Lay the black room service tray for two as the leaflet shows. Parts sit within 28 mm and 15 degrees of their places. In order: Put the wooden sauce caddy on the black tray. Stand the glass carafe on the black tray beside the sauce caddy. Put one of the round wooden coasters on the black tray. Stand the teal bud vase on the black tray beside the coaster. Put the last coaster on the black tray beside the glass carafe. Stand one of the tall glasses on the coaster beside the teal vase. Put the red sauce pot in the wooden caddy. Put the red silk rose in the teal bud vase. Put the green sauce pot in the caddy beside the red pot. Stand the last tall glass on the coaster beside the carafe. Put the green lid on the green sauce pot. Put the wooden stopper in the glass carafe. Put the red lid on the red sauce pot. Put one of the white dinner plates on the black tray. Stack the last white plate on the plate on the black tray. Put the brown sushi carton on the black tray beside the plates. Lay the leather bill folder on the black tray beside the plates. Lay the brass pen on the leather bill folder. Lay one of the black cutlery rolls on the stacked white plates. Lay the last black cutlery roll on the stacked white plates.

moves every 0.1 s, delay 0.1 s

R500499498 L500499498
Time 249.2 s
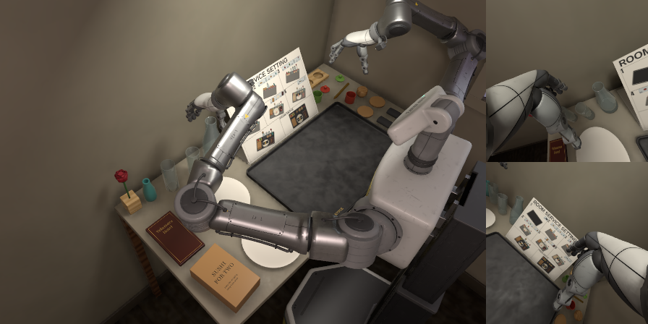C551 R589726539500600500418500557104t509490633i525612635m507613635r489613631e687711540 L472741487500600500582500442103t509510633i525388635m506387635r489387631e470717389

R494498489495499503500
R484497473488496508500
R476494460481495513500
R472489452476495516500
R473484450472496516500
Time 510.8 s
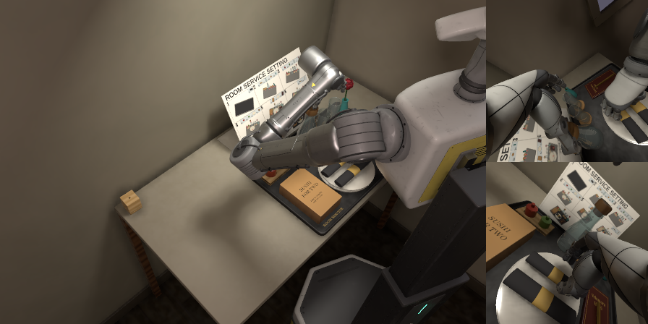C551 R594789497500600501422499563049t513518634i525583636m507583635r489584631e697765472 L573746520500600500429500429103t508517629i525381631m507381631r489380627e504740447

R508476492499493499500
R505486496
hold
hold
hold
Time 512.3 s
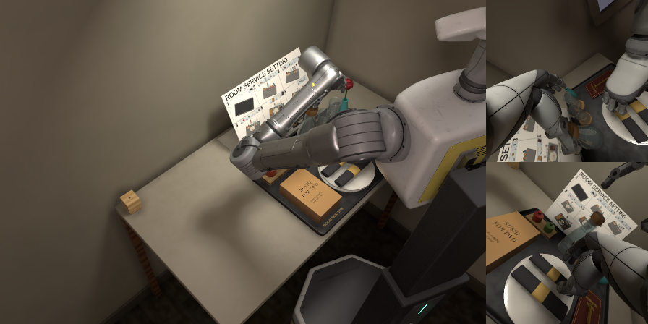C551 R596783495500600500418500558048t513518634i525583636m507583635r489584631e698764475 L573746521500600500429500429103t508517629i525381631m507381631r489380627e504740447

done
